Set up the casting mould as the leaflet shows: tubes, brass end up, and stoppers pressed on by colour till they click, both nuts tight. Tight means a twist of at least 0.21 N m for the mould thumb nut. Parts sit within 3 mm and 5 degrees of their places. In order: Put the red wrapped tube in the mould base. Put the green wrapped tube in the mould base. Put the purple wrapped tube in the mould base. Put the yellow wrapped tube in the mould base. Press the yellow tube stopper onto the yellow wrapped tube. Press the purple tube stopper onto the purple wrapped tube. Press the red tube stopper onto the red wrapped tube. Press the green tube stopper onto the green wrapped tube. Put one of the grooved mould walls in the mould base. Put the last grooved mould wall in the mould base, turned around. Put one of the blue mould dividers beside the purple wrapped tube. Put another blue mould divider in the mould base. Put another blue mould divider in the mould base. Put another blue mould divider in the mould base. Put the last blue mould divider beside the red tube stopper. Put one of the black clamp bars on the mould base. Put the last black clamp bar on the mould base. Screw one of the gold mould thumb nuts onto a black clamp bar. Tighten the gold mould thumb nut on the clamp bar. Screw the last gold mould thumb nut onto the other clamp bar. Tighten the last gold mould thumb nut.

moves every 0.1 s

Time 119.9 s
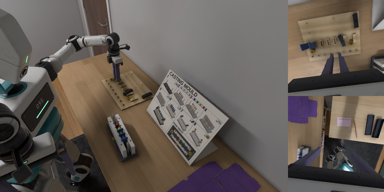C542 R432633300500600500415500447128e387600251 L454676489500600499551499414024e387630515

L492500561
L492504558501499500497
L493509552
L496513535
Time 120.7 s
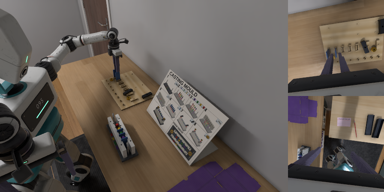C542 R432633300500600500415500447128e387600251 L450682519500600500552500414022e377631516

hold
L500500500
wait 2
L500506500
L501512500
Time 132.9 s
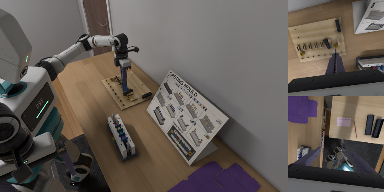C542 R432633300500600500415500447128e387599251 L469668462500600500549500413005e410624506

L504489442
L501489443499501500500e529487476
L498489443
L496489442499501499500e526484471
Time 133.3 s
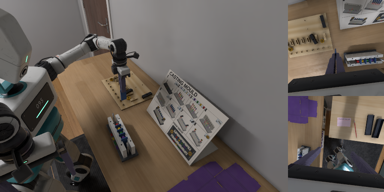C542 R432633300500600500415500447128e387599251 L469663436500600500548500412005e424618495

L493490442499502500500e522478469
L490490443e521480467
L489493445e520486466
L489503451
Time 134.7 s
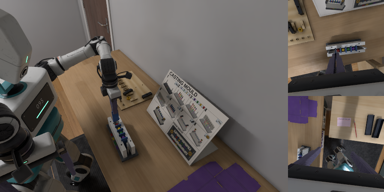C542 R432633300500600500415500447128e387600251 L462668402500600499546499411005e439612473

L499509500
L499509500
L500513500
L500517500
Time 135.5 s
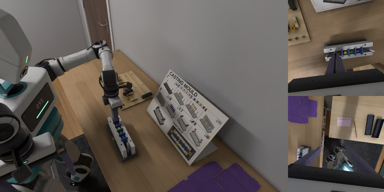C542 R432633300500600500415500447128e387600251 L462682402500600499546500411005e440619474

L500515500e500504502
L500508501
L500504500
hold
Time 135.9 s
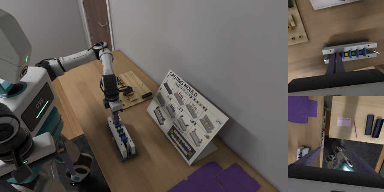C542 R432633300500600500415500447128e387599251 L462687402500600499546499411005e440621474

hold
L500501500500500500514
L500501500500500500508
hold
hold
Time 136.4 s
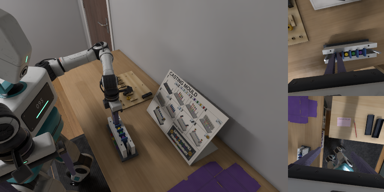C542 R432633300500600500415500447128e387600251 L462687402500600500546500411013e440621474

hold
hold
L500497500
L500490500
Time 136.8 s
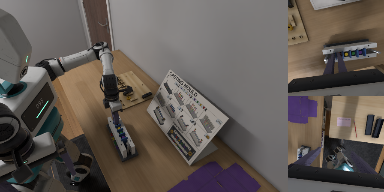C542 R432633300500600500415500447128e387600251 L462686402500600500546500411013e440621474

L501482503500500500503
L501476509499500499500
L501480522499498499508
L502490538498496499500
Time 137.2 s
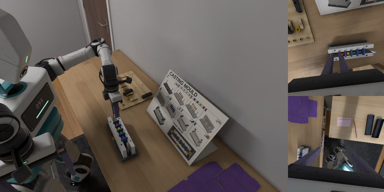C542 R432633300500600500415500447128e387600251 L462677409501600498547498412021e437617479

L503501549497494498505
L504509553497492497500
L504513554496491497506e459513543
L504514554496490497500e455511539
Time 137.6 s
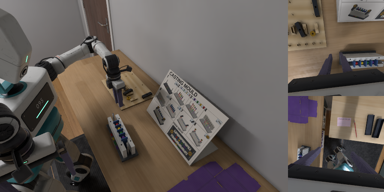C542 R432633300500600500415500447128e387599251 L464681433507599492558490419032e421623498

L504515555496490497503
L504514555496490497500
L504514554495491498500
L505515554495491497500
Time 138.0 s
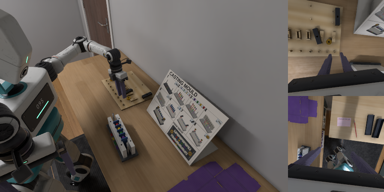C542 R432633300500600500415500447128e387600251 L466688457512598486568481429035e400629511

L504515553496492498500
L503515551498494499500
L503515540499496499500
L502514524
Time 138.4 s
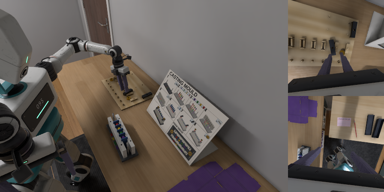C542 R432633300500600500415500447128e387600251 L467695477516597483573477436035e387632515

L501510511
hold
L500501500500499500500
hold
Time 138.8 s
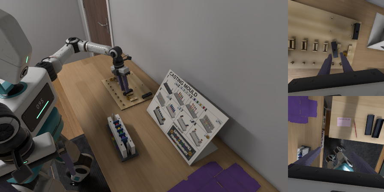C542 R432633300500600500415500447128e387600251 L467697478516597483574477436035e386632515

hold
L499505499499500501500
L499510497498500503500
L500513497
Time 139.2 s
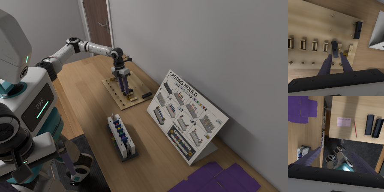C542 R432633300500600500415500447128e387600251 L467699478513597481574478437035e386632515

L501512497499500501465
L501507499
hold
hold
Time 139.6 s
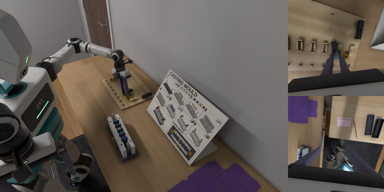C542 R432633300500600500415500447128e387600251 L467702477513597481574478437021e387633515

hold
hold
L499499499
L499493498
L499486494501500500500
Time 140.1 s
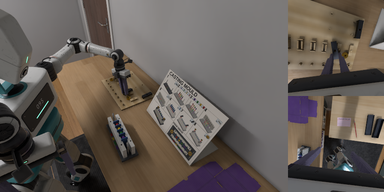C542 R432633300500600500415500447128e387600251 L467700477513597481574478437021e387633515

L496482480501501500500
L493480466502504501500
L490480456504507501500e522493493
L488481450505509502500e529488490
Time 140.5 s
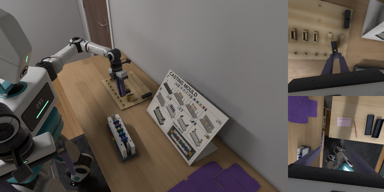C542 R432632300500600500415500447128e387599251 L463691460511598485570482431022e393631514

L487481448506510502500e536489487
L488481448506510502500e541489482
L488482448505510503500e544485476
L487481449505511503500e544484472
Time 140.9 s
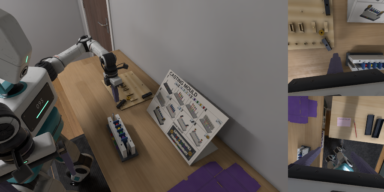C542 R432633300500600500415500447128e387600251 L458683437506600493558491419000e410625506

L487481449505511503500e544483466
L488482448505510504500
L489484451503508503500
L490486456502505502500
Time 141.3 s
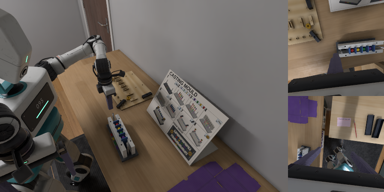C542 R432633300500600500415500447128e387599251 L453675415501600500547499412000e429617489

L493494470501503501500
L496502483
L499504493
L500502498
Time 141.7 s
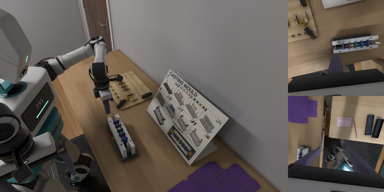C542 R432633300500600500415500447128e387599251 L451675408500600501546500411000e435615481

hold
hold
L501497505500500500514
L503495512500500500525
L506500525
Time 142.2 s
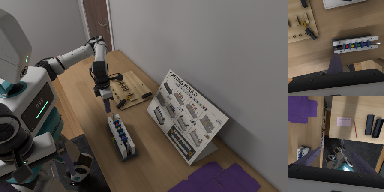C542 R432633300500600500415500447128e387599251 L452674411500600501546500411000e434616483

L509507537500500500540e479507529
L511512545500500500540e474509532
L512513549500500500540
L513514550500500500524
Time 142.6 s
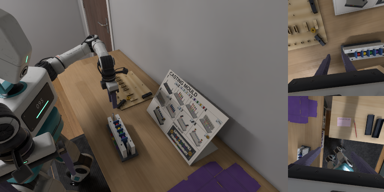C542 R432633300500600500415500447128e387600251 L457679430500600500546500411055e423620496

L513515550
L512516547
L510516541
L507514527
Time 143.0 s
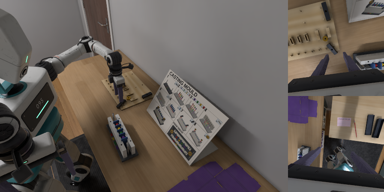C542 R432633300500600500415500447128e387600251 L462686450500600499545499411060e411626506

L504511514
L502507506
hold
hold
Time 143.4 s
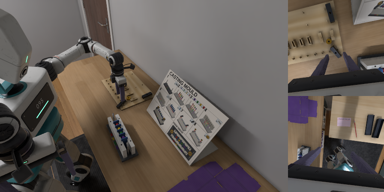C542 R432633300500600500415500447128e387600251 L463689454500600500545500411060e409627507

hold
L497503498499497499490
L494507497498493496475
L493510496497486490500
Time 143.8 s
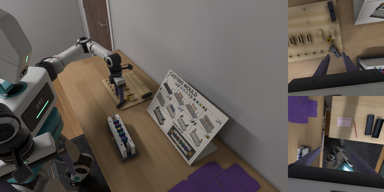C542 R432633300500600500415500447128e387600251 L461691453505600498552496415041e407628508

L492512495494478486500
L492513494492475484500
L494514495491476485500
L496513497492483490500
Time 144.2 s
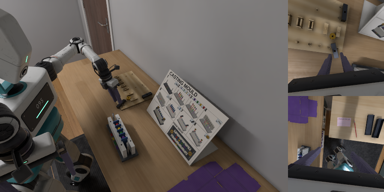C542 R432633300500600500415500447128e387600251 L458697451529595493575473440035e393631514

L498510498495491494500
L500505499
hold
hold
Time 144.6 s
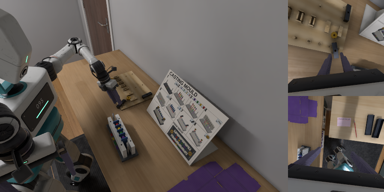C542 R432633300500600500415500447128e387600251 L458699451533594492577468444035e389632515

hold
L502505500
L503509499499500500500
L504510499
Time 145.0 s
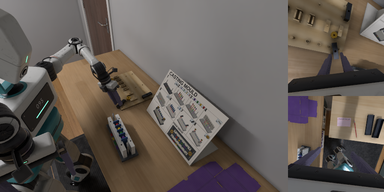C542 R432633300500600500415500447128e387600251 L459701450533594491577468445035e389633514

L504509500500500500465
L502506499
hold
L500500500
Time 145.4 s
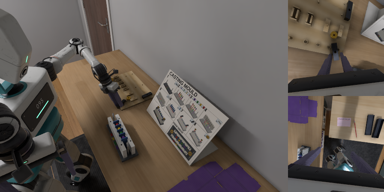C542 R432633300500600500415500447128e387600251 L460703450533594491577468444025e390633514

hold
hold
L500499500
L500493499
L500485494
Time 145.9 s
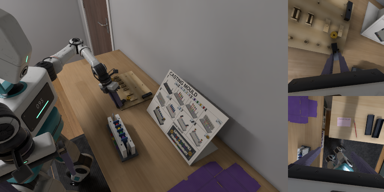C542 R432633300500600500415500447128e387600251 L460702450533594491577468445021e390633514

L498477481502505503500
Re500500500 L495471469505510506500e541487486
L493469460507514509500e554480477
L492469455507518512500
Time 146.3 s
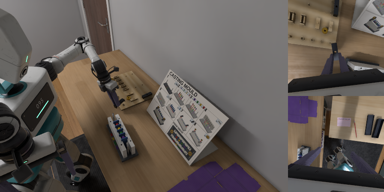C542 R432633300500600500415500447128e387599251 L458690438524597494571478433021e406628508

L492469453507520513500
L492469454506519512500
L492472457504516510500
L493477462502512508500
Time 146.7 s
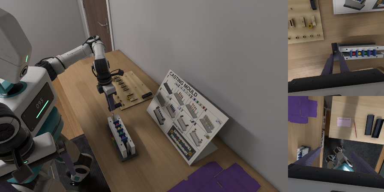C542 R432633300500600500415500447128e387599251 L454677418504600499552497414021e429619490

L496488473501507505500e518488473
L499498483500503502500
L499501492
hold
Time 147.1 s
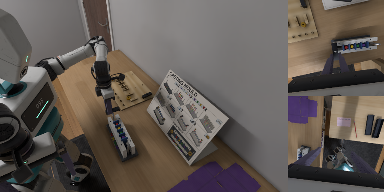C542 R432633300500600500415500447128e387599251 L453674409499600500546500411021e435615482

hold
hold
L500505500
L500510500501500500500
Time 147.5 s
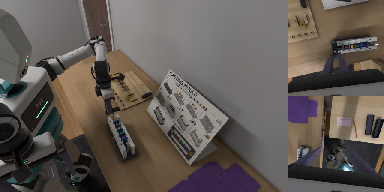C542 R432633300500600500415500447128e387599251 L453675409499600500546500411021e435616482

L500510501
L499509500
L499511500
L500513500
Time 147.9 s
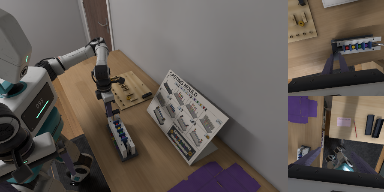C542 R432633300500600500415500447128e387599251 L453680409499600501546501411021e435618482

L501514500
L501514500
L500512500
L499508500
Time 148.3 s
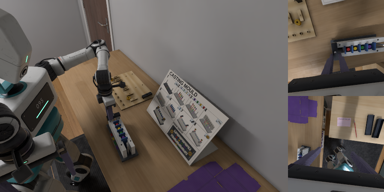C542 R432633300500600500415500447128e387599251 L453686409499600500546501411021e436621482

L500503500
hold
L500501500500501500500
hold
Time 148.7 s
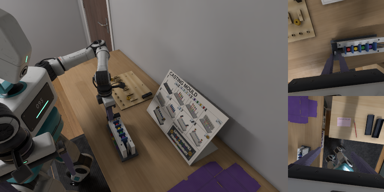C542 R432633300500600500415500447128e387599251 L453686409500600501545501411021e436621482

L500501500500500500514
L500501500500500500507
hold
hold
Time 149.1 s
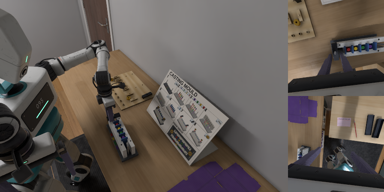C542 R432633300500600500415500447128e387600251 L453687409500600501545500411031e436621482

L500499500
L500492501
L501483502
L504476510500499500500
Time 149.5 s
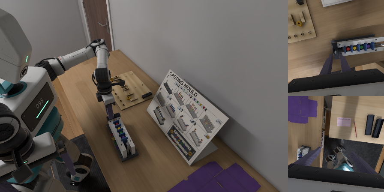C542 R432633300500600500415500447128e387599251 L453681410500600501545500411028e435620482

L508474520500499500503
L515483534500498500500
L522496546500498501505e478503527
L527507551500497500500e477506526
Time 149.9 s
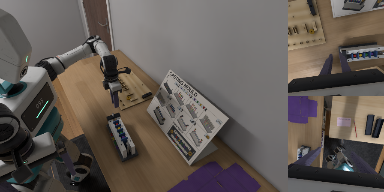C542 R432633300500600500415500447128e387600251 L461676427500600500548500412033e428619491

L529513551500497500506
L531516549501497500500
L534518548501496499500
L537518546501496499500
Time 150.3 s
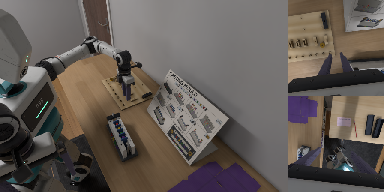C542 R432633300500600500415500447128e387600251 L475683449500600500553500415034e420624499

L539517544501497499500
L542517541500497499504
L543517539500497499500
L543518536501497499497
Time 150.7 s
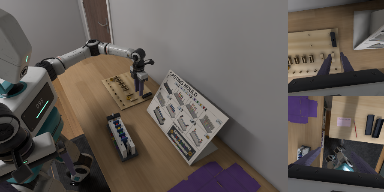C542 R432633300500600500415500447128e387600251 L493691467499600499557499418038e423627497

L541518530
L530517520
L517514510
L508508504
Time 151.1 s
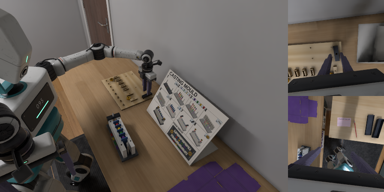C542 R432633300500600500415500447128e387600251 L504697475499600500557500418035e430630490

hold
hold
hold
hold
hold
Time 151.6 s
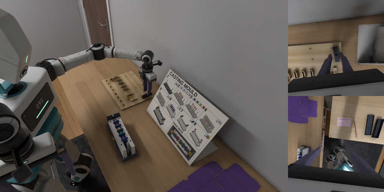C542 R432633300500600500415500447128e387600251 L504698475500600500557500418035e430630490

L500505499
L500511498
L500514499
L501513500500500500465
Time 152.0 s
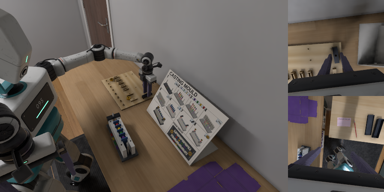C542 R432633300500600500415500447128e387600251 L504701475500600500557500418035e430632490

hold
L500502500
hold
hold
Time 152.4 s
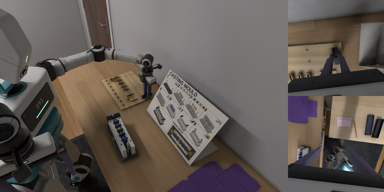C542 R432633300500600500415500447128e387600251 L504703475500600500557500418021e430633490

hold
L500499500
L500491500
L498480498e499488501
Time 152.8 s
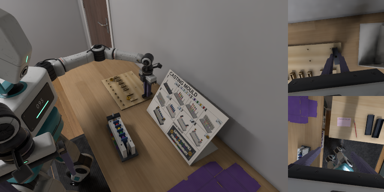C542 R432633300500600500415500447128e387600251 L504701475500600500557500418021e430632490

L491466493
L483455488
L472455479500501501500
L463462471500502501500
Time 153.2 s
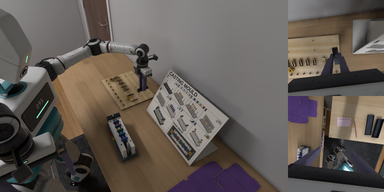C542 R432633300500600500415500447128e387600251 L495683468501600501557500418021e426624494

L459471465500502501500
L458478460499502501500
L460485455499502501500
L463489451499502502500
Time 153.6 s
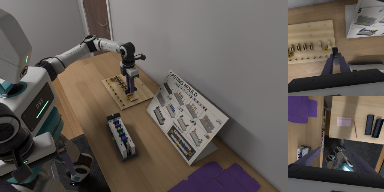C542 R432633300500600500415500447128e387600251 L477674449501600501554500416021e421621498

L467493447499502502500e511490488
L472496443500503501500
L478497441
L485497439499502501500
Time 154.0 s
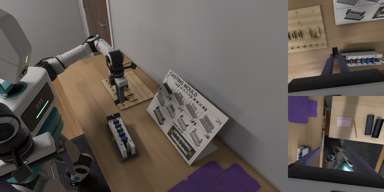C542 R432633300500600500415500447128e387600251 L466671425501600501551501414021e428617490

L493497437499503501500
L500498437e528490453
L506498438499502500500e524490450
L512497439
